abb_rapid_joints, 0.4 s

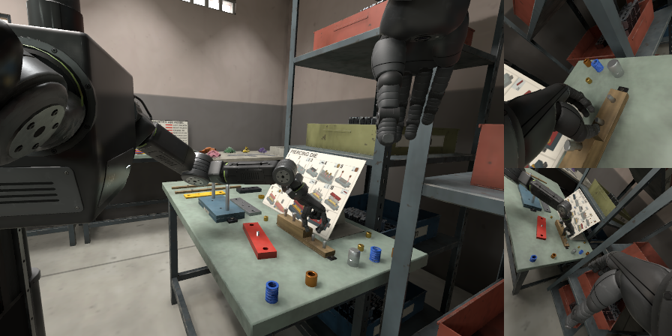R joints 144 77 -119 119 114 -68 -3, 423 -260 369, 0 0 -100, 70 71 0, 81, tips 13 -10 103, 18 89 104, 3 90 105, -11 90 102, -24 88 86. L joints 46 34 -49 84 40 -62 23, 619 177 57, 0 0 -100, -97 26 0, 20, tips 13 -23 104, 20 -56 105, 5 -55 105, -8 -34 56, -18 -32 50. Torso joints 751. Base. Camera 229 -455 372, 27 95 -18, 96 -27 4
T_ROB_R: MoveAbsJ [144.0,77.2,-118.8,119.3,113.7,-68.4,-3.5], vmax, fine, tool0;
T_ROB_R: g_MoveTo 80.6;
T_ROB_R: Set_thumb [12.6,-10.4,103.3];
T_ROB_R: Set_index [17.7,89.0,104.3];
T_ROB_R: Set_middle [3.3,89.7,105.3];
T_ROB_R: Set_ring [-10.5,90.0,102.2];
T_ROB_R: Set_little [-23.7,87.9,85.7];
T_ROB_L: MoveAbsJ [45.8,33.9,-49.4,84.3,39.8,-61.7,23.0], vmax, fine, tool0;
T_ROB_L: g_MoveTo 20.1;
T_ROB_L: Set_thumb [12.7,-22.8,104.0];
T_ROB_L: Set_index [19.7,-55.7,105.1];
T_ROB_L: Set_middle [5.4,-55.4,104.9];
T_ROB_L: Set_ring [-8.4,-33.7,55.9];
T_ROB_L: Set_little [-18.3,-32.5,50.1];
Set_torso [751.2];
Set_base [0.0,0.0,0.0];

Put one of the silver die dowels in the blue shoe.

T_ROB_R: Set_thumb [12.5,-10.3,103.3];
T_ROB_R: Set_index [17.8,89.0,104.3];
T_ROB_R: Set_middle [3.3,89.6,105.3];
T_ROB_R: Set_ring [-10.6,89.9,102.2];
T_ROB_R: Set_little [-23.7,87.8,85.8];
T_ROB_L: MoveAbsJ [44.3,33.1,-49.8,82.1,38.7,-59.0,22.6], vmax, fine, tool0;
T_ROB_L: g_MoveTo 20.5;
T_ROB_L: Set_thumb [12.8,-22.7,103.9];
T_ROB_L: Set_index [19.6,-55.1,105.1];
T_ROB_L: Set_middle [5.3,-55.3,104.9];
T_ROB_L: Set_ring [-8.4,-33.8,56.1];
T_ROB_L: Set_little [-18.1,-32.4,50.0];
